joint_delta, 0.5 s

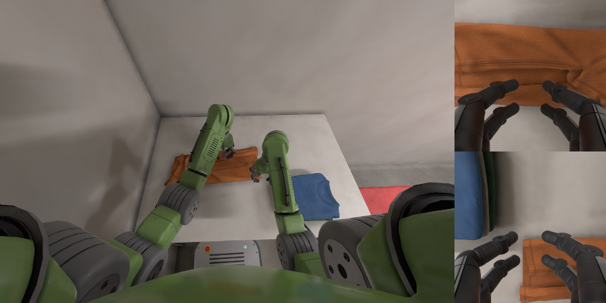R joints -4 -31 56 88 61 -149 -29, 395 -176 86, 0 0 -100, -8 100 0, 31, tips 19 -23 146, 18 23 146, -18 23 147, -18 -23 146. L joints -25 5 48 56 126 140 65, 508 -3 105, 0 0 -100, -7 100 0, 30, tips 18 23 147, 18 -23 147, -18 -23 147, -18 23 146. Torso joints 726. Base. Head -3 58. Camera 102 -4 778, 53 -3 -85, -5 -100 0

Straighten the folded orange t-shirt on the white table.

R500505499495500500499501t500500500i500500500m500500500r500499500 L501506495496502497501501t500500500i500500500m500500500r500500500 B534500500
